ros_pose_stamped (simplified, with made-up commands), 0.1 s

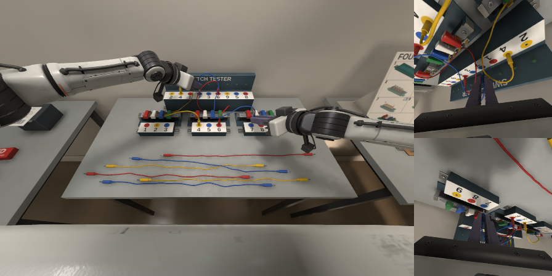R 534 -198 77, 68 35 -64, -46 89 0, 10. L 689 41 129, 63 -44 -64, 58 82 0, 9. Base. Head 0 54. Camera 143 0 492, 58 0 -81, 0 -100 0
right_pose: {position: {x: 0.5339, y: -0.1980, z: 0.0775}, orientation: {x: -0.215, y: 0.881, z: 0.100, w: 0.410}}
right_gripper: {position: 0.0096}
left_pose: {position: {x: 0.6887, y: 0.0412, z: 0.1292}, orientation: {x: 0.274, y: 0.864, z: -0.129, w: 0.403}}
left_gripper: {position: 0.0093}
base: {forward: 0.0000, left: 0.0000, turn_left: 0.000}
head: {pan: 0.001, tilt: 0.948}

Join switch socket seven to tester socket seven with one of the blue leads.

right_pose: {position: {x: 0.5339, y: -0.1980, z: 0.0745}, orientation: {x: -0.215, y: 0.881, z: 0.100, w: 0.410}}
right_gripper: {position: 0.0000}
left_pose: {position: {x: 0.6889, y: 0.0411, z: 0.1260}, orientation: {x: 0.274, y: 0.864, z: -0.128, w: 0.403}}
left_gripper: {position: 0.0000}
base: {forward: -0.0001, left: 0.0000, turn_left: 0.000}
head: {pan: -0.001, tilt: 0.947}
